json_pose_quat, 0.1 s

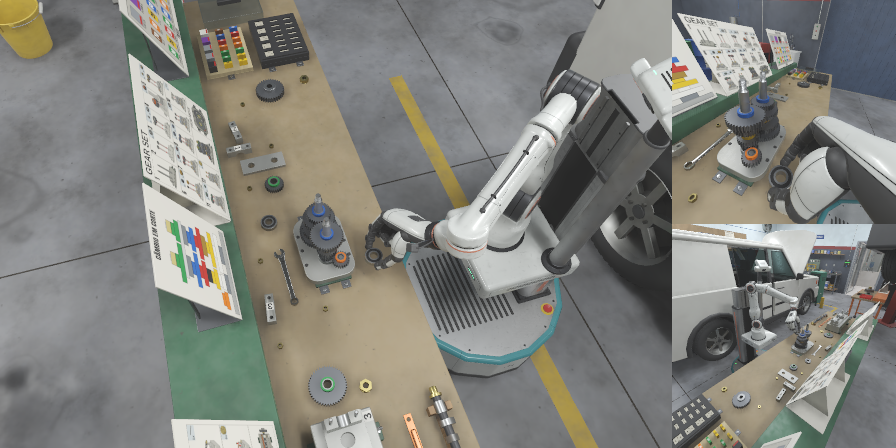R 508 79 901, 47 5 -88, 9 -100 0, 22, tips 22 36 176, 21 97 178, 9 62 93, -14 58 83, -31 59 75. Base. Camera 790 641 2060, -15 -50 -85, -96 28 1
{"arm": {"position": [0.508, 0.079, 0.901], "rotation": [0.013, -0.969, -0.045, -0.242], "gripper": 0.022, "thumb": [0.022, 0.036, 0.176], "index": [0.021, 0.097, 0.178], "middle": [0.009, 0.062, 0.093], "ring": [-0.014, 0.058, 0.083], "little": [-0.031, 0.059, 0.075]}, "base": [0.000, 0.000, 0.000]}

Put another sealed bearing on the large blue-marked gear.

{"arm": {"position": [0.524, 0.071, 0.949], "rotation": [0.003, -0.970, -0.007, -0.242], "gripper": 0.007, "thumb": [0.023, 0.052, 0.172], "index": [0.024, 0.081, 0.174], "middle": [0.009, 0.063, 0.090], "ring": [-0.015, 0.059, 0.080], "little": [-0.031, 0.060, 0.072]}}
